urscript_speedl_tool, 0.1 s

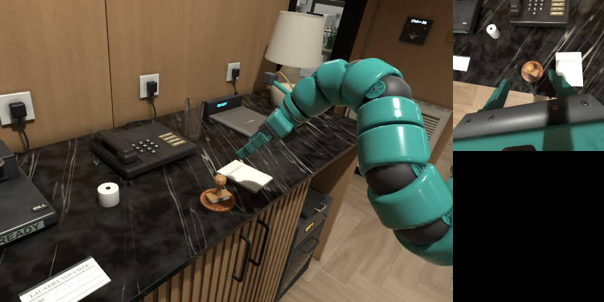R 91 319 615, -55 80 24, 40 0 92, 80. Camera 506, 6 48 87, 99 -12 0

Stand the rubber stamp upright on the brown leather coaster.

halt
